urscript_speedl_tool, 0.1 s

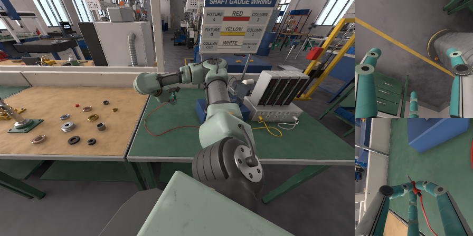R -22 361 598, 47 66 59, -41 76 -51, 10, tips 0 -10 145, 12 5 146, -14 5 146. L -501 292 -206, 0 100 0, 50 0 87, 142, tips 0 82 147, 71 -41 147, -71 -41 147. Base. Head -60 40. Camera 490, 0 65 76, 100 0 0

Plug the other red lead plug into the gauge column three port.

speedl(in_tool([0.006, -0.001, -0.001, 0.00, 0.00, 0.00]), a=5) # right
rq_move(255) # right
set_thumb([0.000, 0.000, 0.000]) # right
set_index([0.000, 0.000, 0.000]) # right
set_middle([0.000, 0.000, 0.000]) # right
speedl(in_tool([-0.006, 0.001, -0.002, 0.00, 0.00, 0.00]), a=5) # left
rq_move(0) # left
set_thumb([0.000, 0.000, 0.000]) # left
set_index([0.000, 0.000, 0.000]) # left
set_middle([0.000, 0.000, 0.000]) # left
set_base([-0.193, 0.220, -0.19])
set_head([0.00, 0.00])
